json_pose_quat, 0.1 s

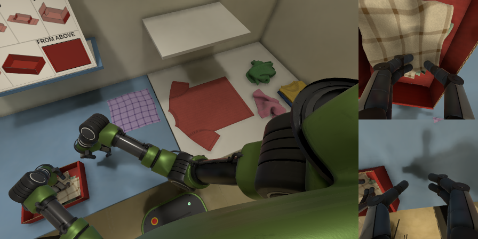R 465 195 103, 0 0 -100, -10 -100 0, 40, tips 0 -29 145, 12 28 146, -12 28 146. L 445 393 26, -1 0 -100, 99 14 -1, 21, tips 0 20 145, 12 -18 147, -12 -18 147. Base. Camera 94 -26 842, 46 -21 -86, -41 -91 0
{"right": {"position": [0.465, 0.195, 0.103], "rotation": [0.000, -0.999, 0.050, 0.000], "gripper": 0.040, "thumb": [0.000, -0.029, 0.145], "index": [0.012, 0.028, 0.146], "middle": [-0.012, 0.028, 0.146]}, "left": {"position": [0.445, 0.393, 0.026], "rotation": [0.003, -0.655, -0.756, 0.001], "gripper": 0.021, "thumb": [0.000, 0.020, 0.145], "index": [0.012, -0.018, 0.147], "middle": [-0.012, -0.018, 0.147]}, "base": [0.000, 0.000, 0.000]}

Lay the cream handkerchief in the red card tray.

{"right": {"position": [0.465, 0.194, 0.103], "middle": [-0.012, 0.029, 0.146]}, "left": {"position": [0.445, 0.394, 0.026], "gripper": 0.013, "thumb": [0.000, 0.015, 0.145], "index": [0.012, -0.013, 0.147], "middle": [-0.012, -0.013, 0.147]}}
